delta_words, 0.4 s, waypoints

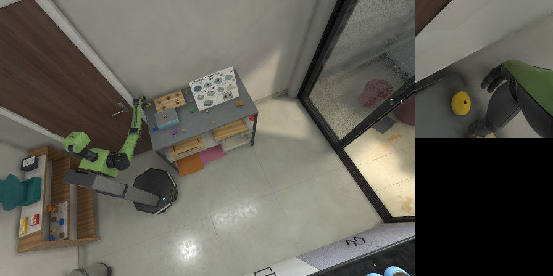R -864 1519 1156, 31 91 28, -57 -6 82, 68, tips 15 5 125, 24 88 126, 6 88 125, -10 40 66. Base. Camera 2447, -14 90 42, 99 16 0

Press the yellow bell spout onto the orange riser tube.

R left 10 down 3 away 4 ccw 2 tipright 1t500501500i500500500m500500500r500500498 B500500500
